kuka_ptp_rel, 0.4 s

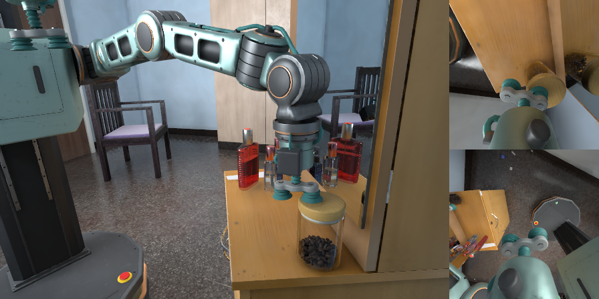R joints 142 2 67 91 65 -52 36, 460 13 960, -1 4 -100, -57 -82 -3, 40. L joints 101 0 -6 33 -13 -66 -65, 749 251 708, 2 2 -100, 97 25 2, 40. Torso joints 457. Camera 927 -92 913, -67 68 -29, 72 69 -5

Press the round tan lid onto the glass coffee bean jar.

R: PTP_REL {A1 0.01, A2 0.18, A3 0.14, A4 0.29, A5 -0.03, A6 0.14, A7 0.15}
L: PTP_REL {A1 6.81, A2 -1.59, A3 -2.09, A4 11.16, A5 -1.56, A6 6.35, A7 0.87}
